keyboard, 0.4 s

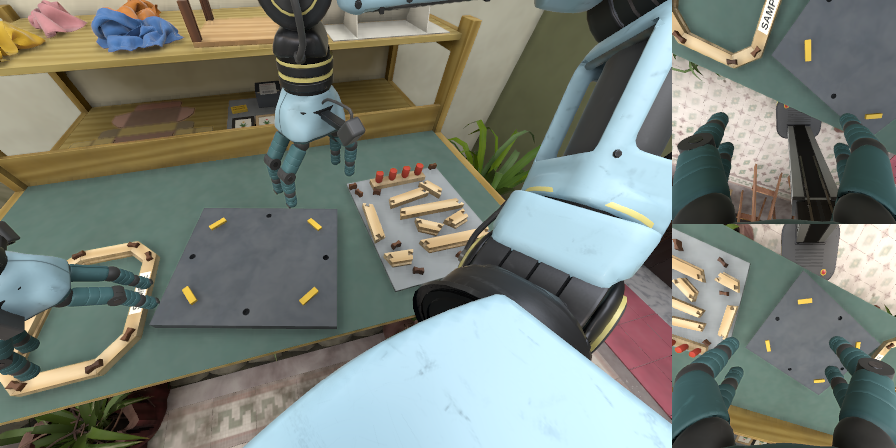R -32 247 289, 0 100 0, -78 0 -62, 94, tips 19 -55 131, 19 55 132, -19 55 132, -19 -55 132. L -321 324 92, 0 100 0, 78 0 62, 112, tips 19 66 131, 19 -66 131, -19 -66 131, -19 66 131. Base. Head -39 52. Camera 1431, 0 79 62, 100 0 0

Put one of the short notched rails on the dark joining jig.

R> a1 f1 x32 thumb 0 16 0 index 0 -14 0 middle 0 -14 0 ring 0 14 0
